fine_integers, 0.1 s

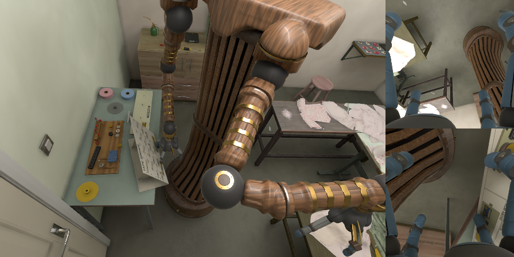R 224 -126 33, 0 0 -100, 31 -95 0, 160, tips 0 -90 179, 87 -1 179, 0 89 179, -89 0 179. L 219 691 601, 0 0 -100, 94 -34 0, 195, tips 0 110 179, 110 0 179, 0 -110 179, -110 0 179. Base. Camera 734 451 1339, -48 -38 -79, -71 70 10
22408,-12642,3292,-31006,-4929,-26,15952,0,-8974,17915,8744,-65,17880,-6,8938,17933,-8949,20,17860,21861,69098,60113,25724,18018,-18,19540,0,10973,17884,10981,0,17879,-1,-10982,17880,-10982,1,17879,0,0,0

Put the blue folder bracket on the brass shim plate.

22882,-12375,3269,-31056,-4675,-7,16000,0,-8991,17912,9093,28,17876,6,8975,17928,-8967,20,17897,21874,69099,60107,25731,18024,-12,19540,0,10972,17884,10981,0,17879,-1,-10982,17879,-10982,1,17879,-5,14,2
